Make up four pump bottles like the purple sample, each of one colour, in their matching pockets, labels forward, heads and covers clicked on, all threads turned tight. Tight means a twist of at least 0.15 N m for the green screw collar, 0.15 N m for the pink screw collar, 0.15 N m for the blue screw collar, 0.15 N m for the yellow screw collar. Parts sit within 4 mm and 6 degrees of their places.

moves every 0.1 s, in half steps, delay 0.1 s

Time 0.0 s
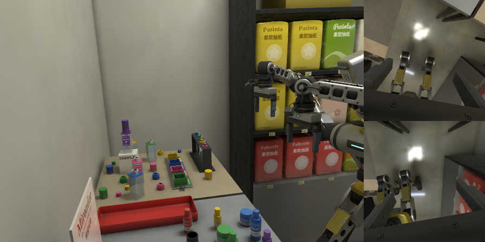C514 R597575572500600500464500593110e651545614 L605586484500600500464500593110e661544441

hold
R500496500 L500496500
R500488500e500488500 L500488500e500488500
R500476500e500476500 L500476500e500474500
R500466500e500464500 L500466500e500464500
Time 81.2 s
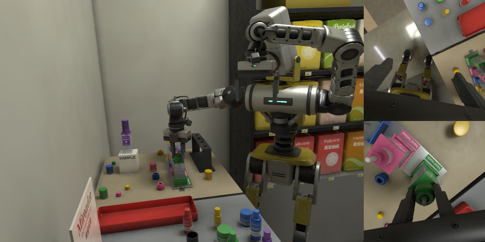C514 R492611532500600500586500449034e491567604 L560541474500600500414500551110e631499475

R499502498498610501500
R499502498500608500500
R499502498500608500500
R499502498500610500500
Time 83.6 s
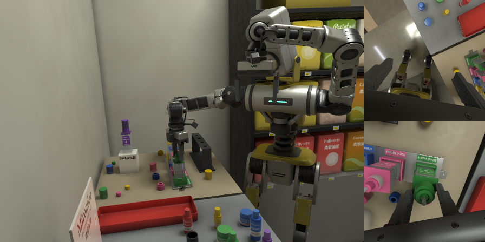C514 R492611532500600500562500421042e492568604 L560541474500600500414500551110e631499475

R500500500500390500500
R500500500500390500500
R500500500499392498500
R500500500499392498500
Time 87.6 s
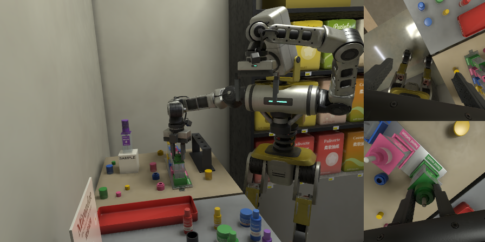C514 R492612532500600500586500449034e491567604 L560541474500600500414500551110e631499475

R500502500500610500500
R500502500500608500500
R500502500500608500500
R499502498500610500500
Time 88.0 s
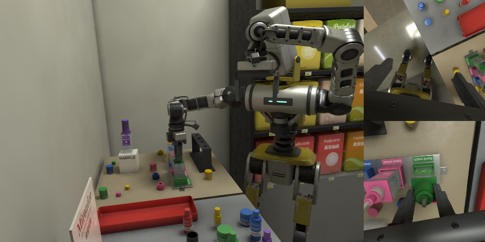C514 R492612532500600500520500402034e492567604 L560541474500600500414500551110e631499475

R499502498500610500500
R500502500500608500500e502510499
R500502500500608500500
R500502500500602500500
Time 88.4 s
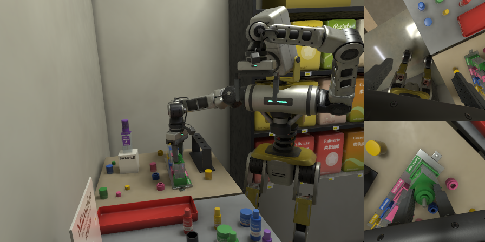C514 R492612532500600500441500419034e492569603 L560541474500600500414500551110e631499475

R500502500500564500500
hold
hold
hold
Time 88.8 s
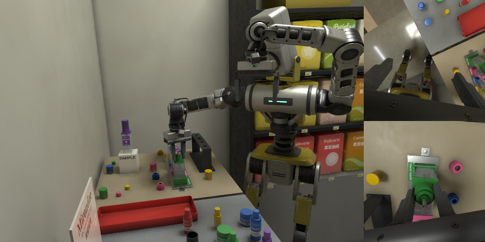C514 R492612532500600501410500456034e492570603 L560541474500600500414500551110e631499475

R500502500499488498510
R500502500499474498508
R497500499500446500500
R500498500498418501500
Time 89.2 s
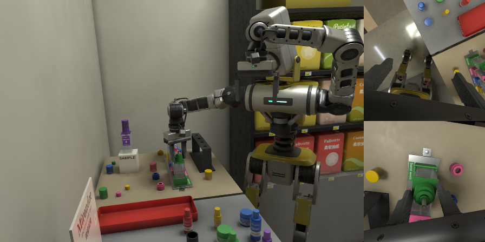C514 R492612532500600500415500448042e492569603 L560541474500600500414500551110e631499475

R500500500498402501500
R500500500500394500500
R499500498500392500500
R500500500500392500500
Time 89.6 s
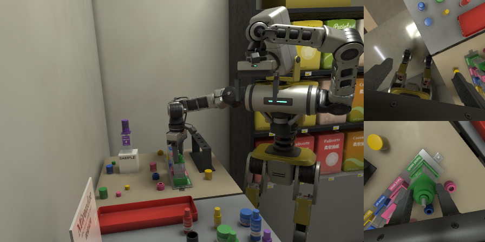C514 R492612532500600500469500405042e492568604 L560541474500600500414500551110e631499475

R498500501500392500500
R500500500500390500500
R500500500498390501500
R500498500498392501500
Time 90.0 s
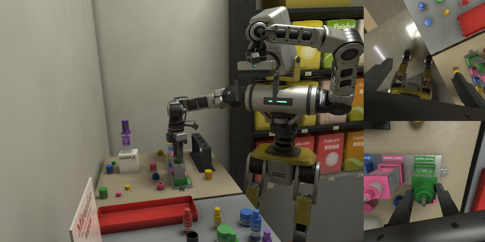C514 R492612532500600500550500413042e492568604 L560541474500600500414500551110e631499475

R500500500500392500500
R500500500500392500500
R500500500500392500500
R500500500500390500500
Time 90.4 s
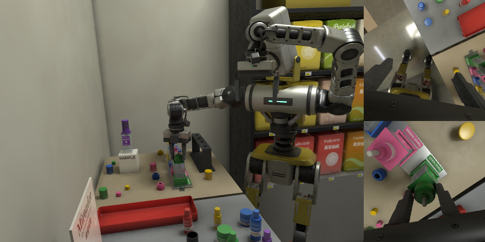C514 R492612532500600500597500478042e492567604 L560541474500600500414500551110e631499475

R500500500500390500500
R500500500500392500500
R500500500500392500500
R500500500500398500500
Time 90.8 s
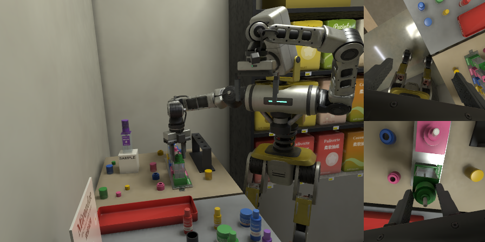C514 R492612532500600500582500557042e491566604 L560541474500600500414500551110e631499475

R500500500500436500500
hold
hold
hold
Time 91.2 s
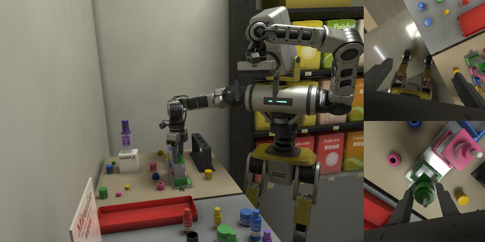C514 R492612532500600500545500589042e491566604 L560541474500600500414500551110e631499475

R500500500500520500484
R500500500500544500500
R500500500500572500500
R500500500500596500500
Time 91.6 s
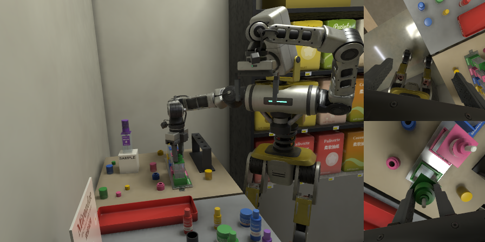C514 R492612532500600500559500581034e491566604 L560541474500600500414500551110e631499475

R500500500500606500500
R500500500500608500500
R499500498500610500500
R499500498500610500500
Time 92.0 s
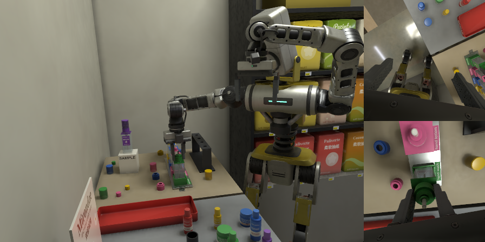C514 R492612533500600500599500517034e491566604 L560541474500600500414500551110e631499475

R499500498498608501500
R500500500498608501500
R500500500500610500500
R500500500500610500500
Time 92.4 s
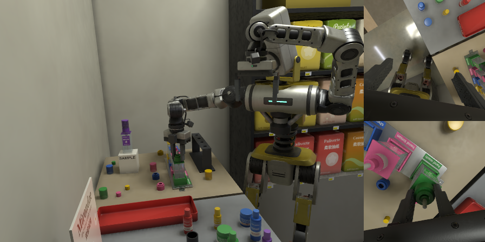C514 R492612532500600500579500438034e492567604 L560541474500600500414500551110e631499475

R499500498500608500500
R500500500500610500500
R502500499500614500500
R502500499500606500500
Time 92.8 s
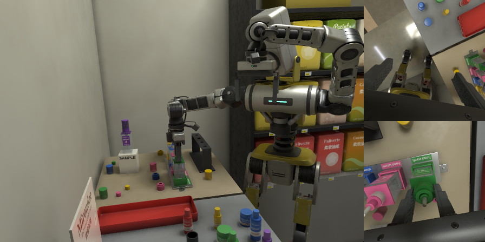C514 R492612532500600500509500400035e492567604 L560541474500600500414500551110e631499475

R499500498500566500500
R499500498500526500500
hold
hold
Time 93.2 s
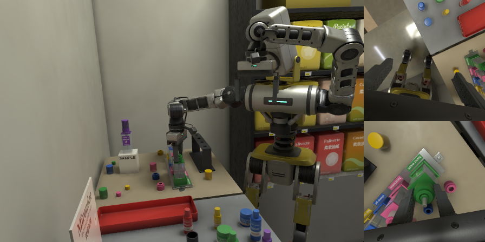C514 R492612533500600501461500408034e492568604 L560541475500600500414500551110e631499475

R500498500500502500523
R498492501500498500500
R495472503500490500500
R486458503500480500500
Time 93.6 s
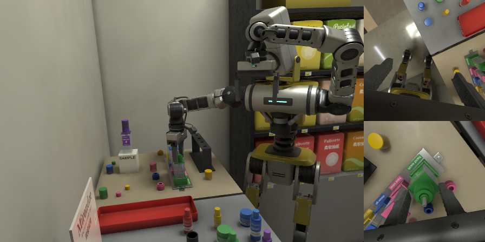C514 R492612533500600501461500408057e492568604 L560541474500600500414500551110e631499475

R461468507500468500500
R436492506500458500500
R425528494499454498500
R427560477500452500500
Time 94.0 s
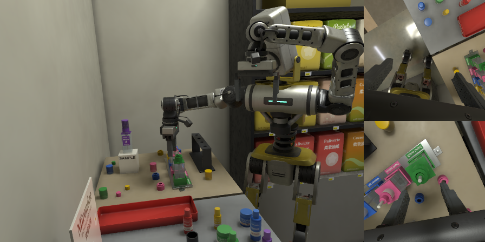C514 R483606534500600500483500401057e491566604 L560541474500600500414500551110e631499475

R447582462500450500500
R469590453500452500500
R486588460499452503500
R495576473499454503500
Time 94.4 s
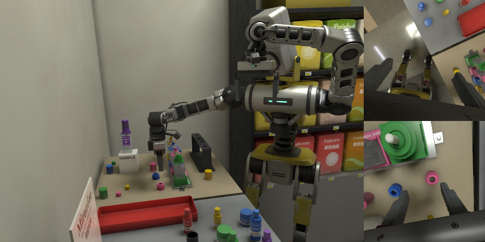C514 R471622526501600500520500402057e491576595 L560541474500600500414500551110e631499475

R501546488498472501500
hold
R500500500
R500500500501500502500
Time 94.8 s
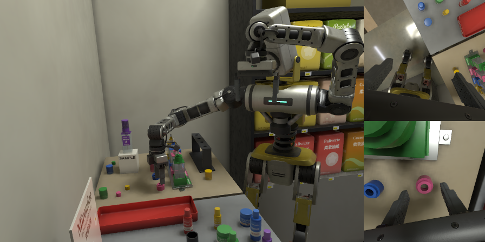C514 R471632523501600500541500409057e492580592 L560541474500600500414500551110e631499475

hold
hold
R502522499
R502544499
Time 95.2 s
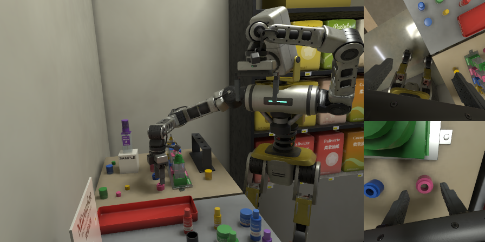C514 R471632523500600500541500409057e492580592 L560541474500600500414500551110e631499475

R500544500
R500530500
R500514500
hold
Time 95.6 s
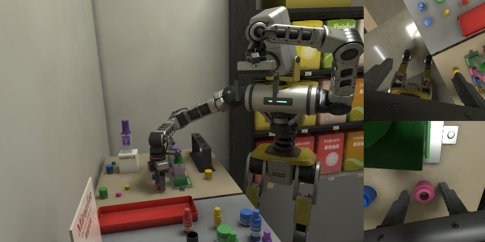C514 R471641523500600500541500409057e493583591 L560541474500600500414500551110e631499475

R500500500
hold
R500500500499500498469
hold
hold
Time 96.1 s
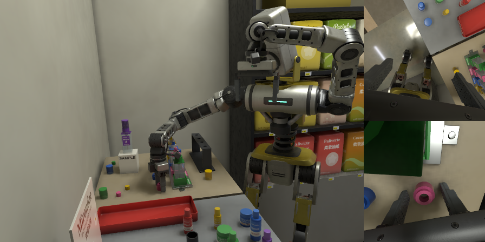C514 R471641523500600500541500409057e493583592 L560541474500600500414500551110e631499475

hold
hold
hold
hold
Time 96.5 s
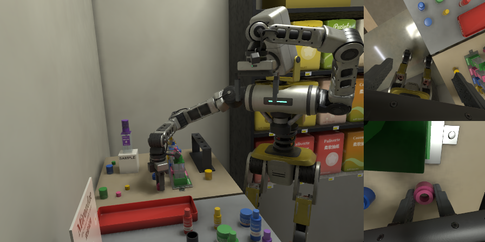C514 R471641523501600500541499409034e493583592 L560541474500600500414500551110e631499475

hold
R500498500
hold
R500494500500498500500
R500476500500488500500
R501452502501476502500
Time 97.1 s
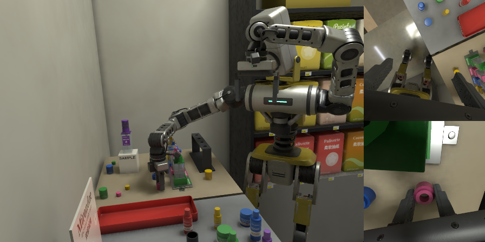C514 R471640523501600500541500409034e493583592 L560541474500600500414500551110e631499475

R504428507501464502500
R507410514500452500500
R511406526499446498500
R517412536501446497500
